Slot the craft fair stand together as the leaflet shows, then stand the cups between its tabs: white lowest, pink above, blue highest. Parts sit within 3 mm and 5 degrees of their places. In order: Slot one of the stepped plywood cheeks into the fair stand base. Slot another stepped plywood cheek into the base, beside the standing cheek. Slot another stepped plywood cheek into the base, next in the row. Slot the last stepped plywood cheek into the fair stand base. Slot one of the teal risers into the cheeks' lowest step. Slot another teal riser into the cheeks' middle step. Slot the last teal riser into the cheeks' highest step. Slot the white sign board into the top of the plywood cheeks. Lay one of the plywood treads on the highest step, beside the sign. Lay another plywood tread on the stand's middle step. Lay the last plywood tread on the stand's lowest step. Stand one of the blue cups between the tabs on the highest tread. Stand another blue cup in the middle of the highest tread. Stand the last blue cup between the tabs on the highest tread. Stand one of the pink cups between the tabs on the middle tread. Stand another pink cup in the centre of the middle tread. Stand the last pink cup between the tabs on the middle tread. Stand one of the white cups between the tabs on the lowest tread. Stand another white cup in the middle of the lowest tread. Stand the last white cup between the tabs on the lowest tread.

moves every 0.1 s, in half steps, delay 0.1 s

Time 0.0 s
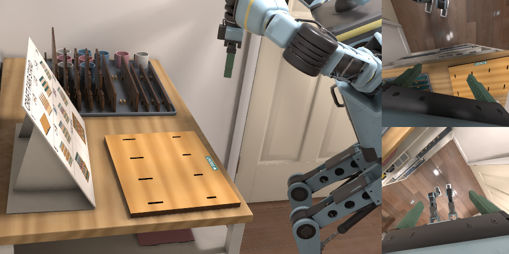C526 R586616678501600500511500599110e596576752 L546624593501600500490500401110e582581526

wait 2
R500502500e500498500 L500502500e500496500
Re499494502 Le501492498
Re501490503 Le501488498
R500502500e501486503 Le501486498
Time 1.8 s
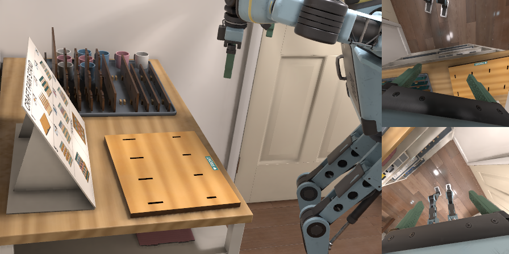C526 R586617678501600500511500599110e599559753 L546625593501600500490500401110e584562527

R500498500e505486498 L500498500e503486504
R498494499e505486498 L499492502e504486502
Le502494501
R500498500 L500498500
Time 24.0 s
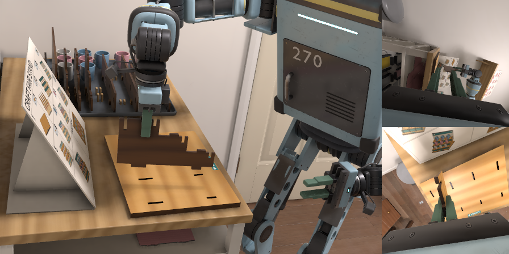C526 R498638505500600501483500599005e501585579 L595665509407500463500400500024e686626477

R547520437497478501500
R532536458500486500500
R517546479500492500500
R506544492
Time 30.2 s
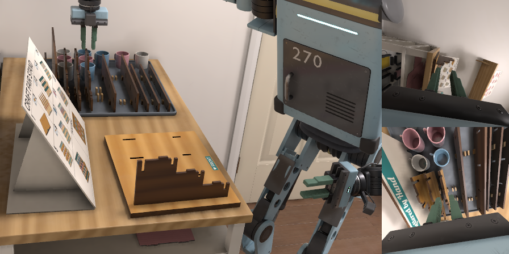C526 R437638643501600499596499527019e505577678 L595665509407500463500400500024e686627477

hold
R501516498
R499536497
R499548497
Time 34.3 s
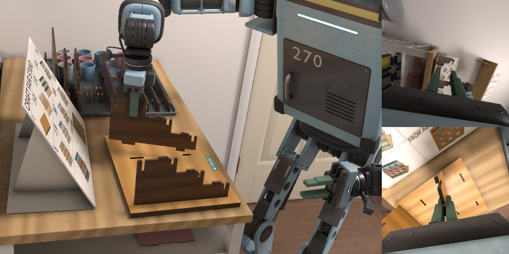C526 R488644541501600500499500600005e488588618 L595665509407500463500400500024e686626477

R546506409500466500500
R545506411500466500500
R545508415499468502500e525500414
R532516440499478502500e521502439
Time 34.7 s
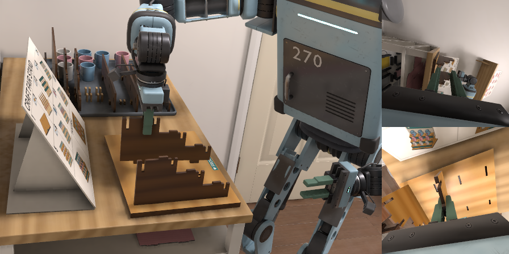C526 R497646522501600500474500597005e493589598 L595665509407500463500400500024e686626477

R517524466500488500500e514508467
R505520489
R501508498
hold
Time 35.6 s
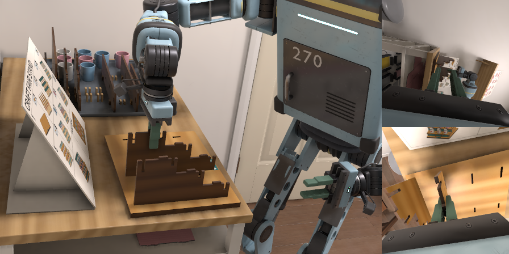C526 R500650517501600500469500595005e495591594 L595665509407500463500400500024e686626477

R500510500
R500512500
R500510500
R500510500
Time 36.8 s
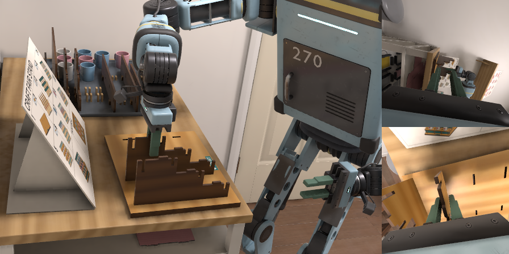C526 R500653517501600500469500595019e495593593 L595665509407500463500400500024e686626477

R500474500
R500448500
R498422504
R494408513500504500500
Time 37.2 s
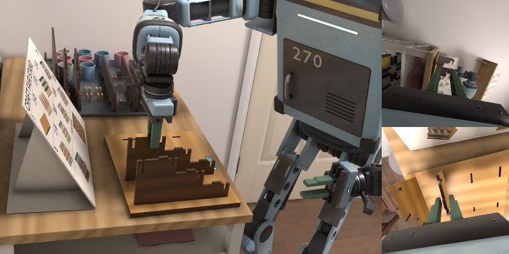C526 R500643518501600500469500595019e494588594 L595665509407500463500400500024e686626477

R479424538500514500500e481460538
R462450566500524500500e475472563
R449478584501532498500e476488584
R446498589501534498500e479498590
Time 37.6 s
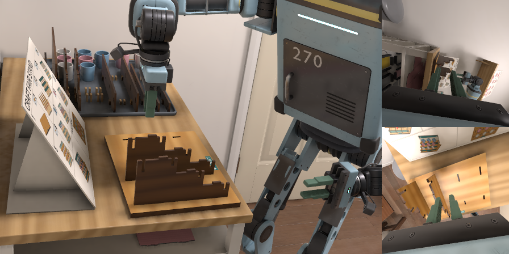C526 R493631530501600500485500599019e489582606 L595665509407500463500400500024e686626477

R445506593500536500500
R447506592500534500500
R447502592500534500500
R446504594501534498500
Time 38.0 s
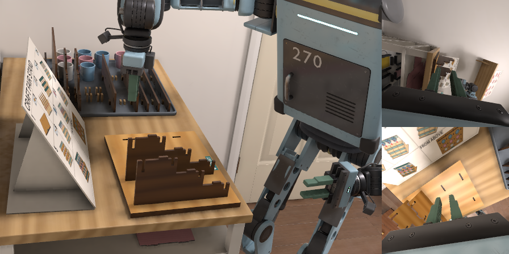C526 R481632550501600499511500599019e487583627 L595665509407500463500400500024e686627477

R445504591501534498500
R445506591500534500500e510490579
R447506592502536501500
R446504594502536501500
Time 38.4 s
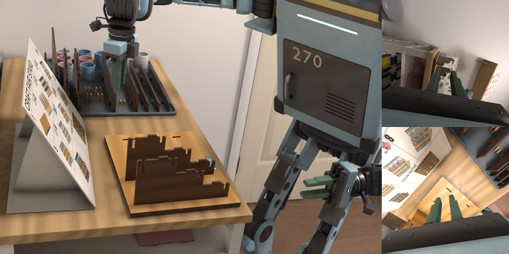C526 R469633570501600500537500593019e489581644 L595664509407500463500400500024e686626477

R447504592500534500500
R445504591500534500500
R445504591500534500500
R447506592500534500500
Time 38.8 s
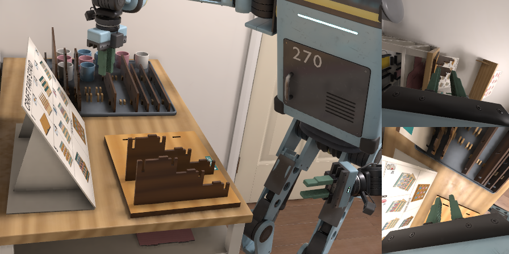C526 R458634590501600499560500580019e494581658 L595665509407500463500400500024e686626477

R447506592500534500500
R447504592500534500500
R447504592502534501500
R447504592502534501500
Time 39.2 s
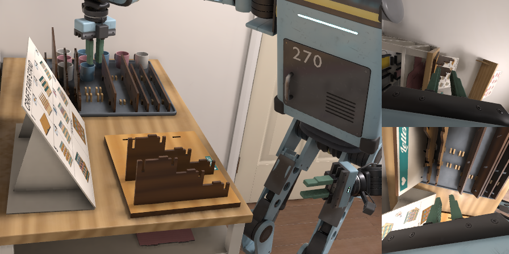C526 R446635610501600499578500562019e498580667 L595665509407500463500400500024e686626477

R446504594500536500500
R449504593500534500500
R447504592502534501500
R451506585502532501500
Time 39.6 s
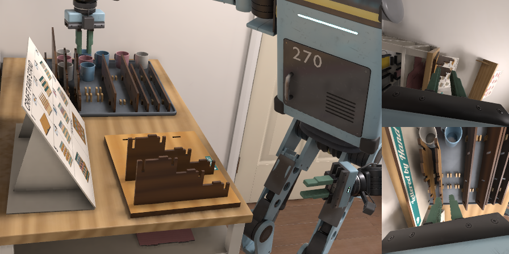C526 R434636631501600499592500539019e500579670 L595665509407500463500400500024e686626477

R463512564500524500500
R476516544500516500500
R488512519502508501500
R497504505
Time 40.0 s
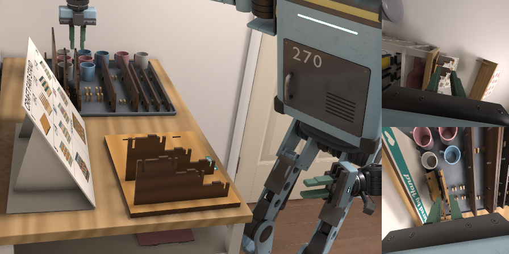C526 R429638641501600499596499527019e499580669 L595665509407500463500400500024e686626477

R500500500
hold
R500504500
R500520500
R499536497
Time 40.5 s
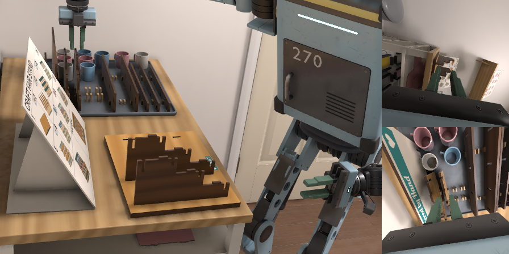C526 R429639641501600499596500527019e499580669 L595665509407500463500400500024e686626477

R499546497499500502500
R500550500e497502496
R500546500
R499538497
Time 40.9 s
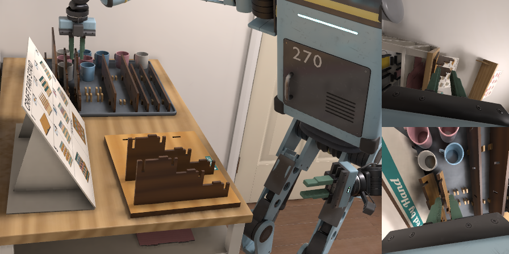C526 R429649641500600499596500526019e499581668 L595664509407500463500400500024e686626477

R500524500
hold
hold
R500500500500500500481
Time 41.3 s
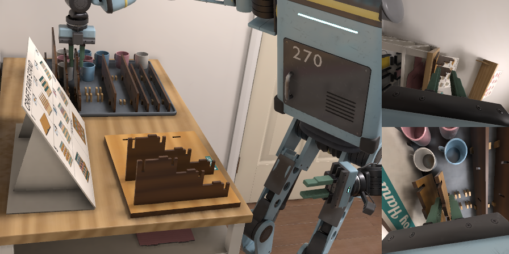C526 R428653641500600499596500527019e499582668 L595665509407500463500400500024e686626477

R500500500
hold
hold
hold
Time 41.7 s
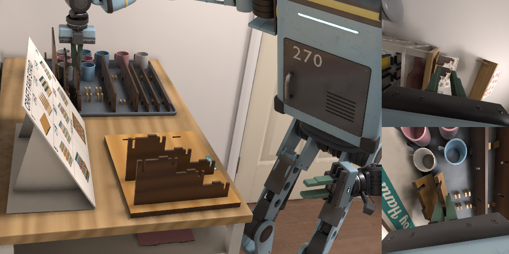C526 R429653641500600499596500527005e499582668 L595665509407500463500400500024e686626477

hold
R500476500
R502454496500498500500
R513442479500490500500
R524448461500482500500
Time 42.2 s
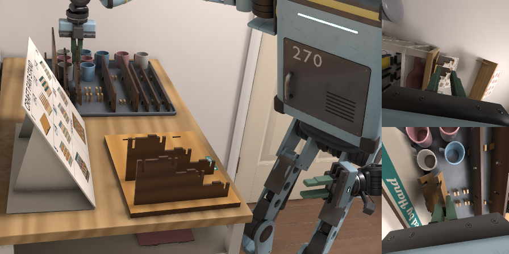C526 R430645639500600499595500530005e499580669 L595665509407500463500400500024e686626477

R537468440500474500500
R545492428500468500500
R550502422498464499500
R550504422498462499500
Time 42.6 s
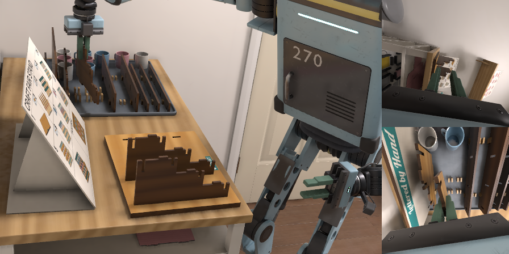C526 R439641624500600499586501551005e500579670 L595665509407500463500400500024e686626477

R549504424501464498500
R548504421501464498500
R548504421498464499500
R548502421498464499500e486502475
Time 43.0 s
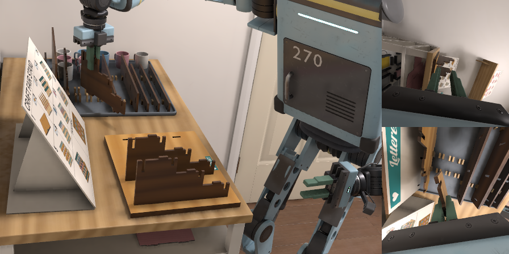C526 R450642608500600500569500573005e498581667 L595665509407500463500400500024e686626477

R549502424500464500500e484502470
R551502420500464500500e482506464
R550504422500464500500e483508462
R550504422500464500500e481508457
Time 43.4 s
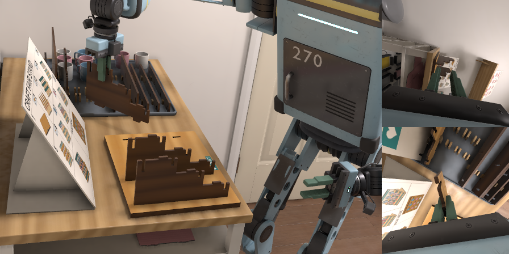C526 R460643591500600500547500589005e494582659 L595665509407500463500400500024e686626477

R549502424500466500500
R547504423501466498500
R547502423499464497500
R550504422498464499500
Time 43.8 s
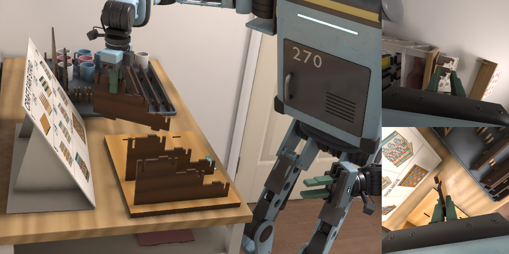C526 R471644574501600500521500598005e490584648 L595665509407500463500400500024e686626477

R550502422498464499500
R550502422500464500500
R550502422500464500500e491504428
R550504422500464500500e494502428
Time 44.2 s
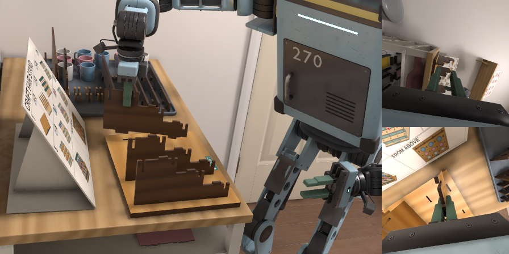C526 R482645557501600500494500600005e488587634 L595665509407500463500400500024e686626477

R550502422500464500500e498506428
R547506429500468500500e502508429
R532514449498476499500
R519526471498486499500
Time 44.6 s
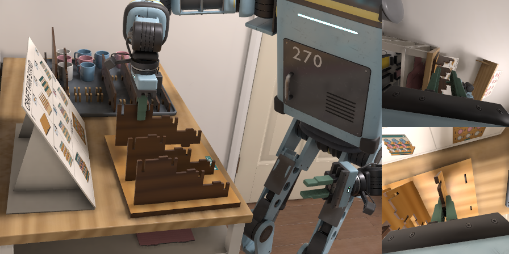C526 R491646543501600500471500596005e488588619 L595665509407500463500400500024e686626477

R508518488
hold
R499500502500500500500
hold
hold
